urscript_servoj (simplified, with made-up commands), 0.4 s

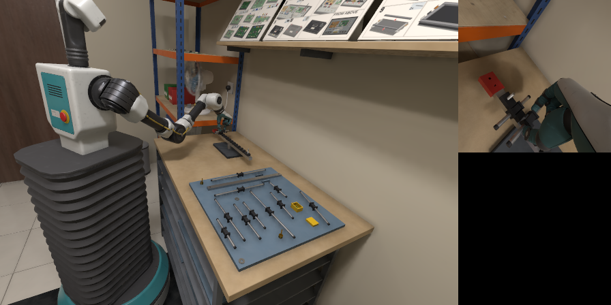R joints 50 1 73 -8 -84 12, 667 -253 102, -1 0 -100, 97 -24 -1, 15, tips 15 26 124, 15 68 125, 7 45 63, -10 43 55, -22 42 51. Torso joints 329. Base. Camera -477 -846 542, 82 38 -42, 46 -89 9
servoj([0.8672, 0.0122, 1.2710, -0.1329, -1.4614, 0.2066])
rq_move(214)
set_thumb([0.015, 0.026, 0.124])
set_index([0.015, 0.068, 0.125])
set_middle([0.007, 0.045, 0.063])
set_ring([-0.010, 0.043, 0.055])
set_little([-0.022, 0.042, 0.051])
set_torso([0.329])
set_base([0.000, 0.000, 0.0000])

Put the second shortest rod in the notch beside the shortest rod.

servoj([0.8619, 0.0137, 1.2748, -0.1314, -1.4574, 0.2107])
rq_move(255)
set_thumb([0.016, 0.037, 0.122])
set_index([0.016, 0.055, 0.122])
set_middle([0.007, 0.044, 0.063])
set_ring([-0.010, 0.044, 0.055])
set_base([0.000, 0.000, 0.0004])
